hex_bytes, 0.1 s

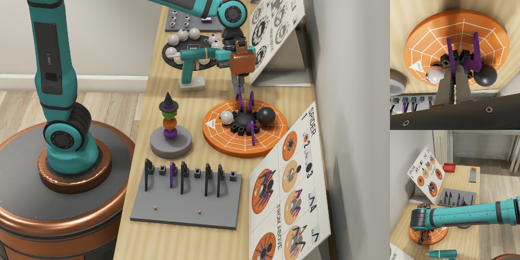R 101 1146 1519, 9 90 -43, 98 0 21, 5. Camera 2042, -2 65 76, 100 3 0

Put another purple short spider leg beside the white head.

80580180D800800800FFF
